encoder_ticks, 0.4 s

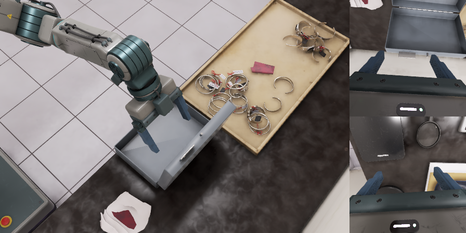R joints 44 0 61 0 -104 0, 724 -239 171, 0 0 -100, 0 100 0, 110. L joints 26 40 88 39 -85 0, 667 523 272, 50 1 -87, -1 100 0, 99. Torso joints 863. Camera 918 251 1029, -31 36 -88, 74 67 1
2544,2048,2742,2048,859,2048,110,2345,2498,3054,2494,1082,2043,99,863

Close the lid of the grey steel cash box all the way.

2542,2048,2745,2047,858,2048,110,2405,2435,2939,2435,1119,1979,76,863
